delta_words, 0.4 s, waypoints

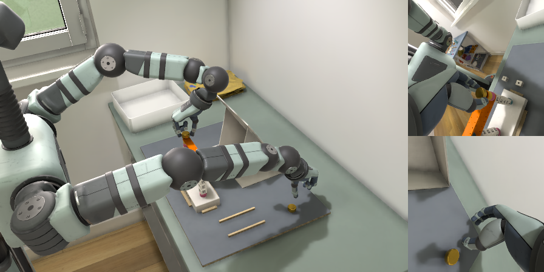R 226 816 844, 0 100 0, 76 0 65, 39, tips 12 13 105, 20 65 105, 5 65 105, -8 34 55. L -102 671 956, -1 100 0, 100 1 2, 13, tips 13 -21 104, 13 -58 106, 5 -37 58, -8 -35 51. Base. Camera 1629, -4 58 81, 100 7 0

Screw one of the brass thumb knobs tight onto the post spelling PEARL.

R right 0 close 1t500500500i500500500m500500500r500500500 L up 1 away 1 ccw 39 open 5t500503500i500496500m500500501r500500501 B500500500
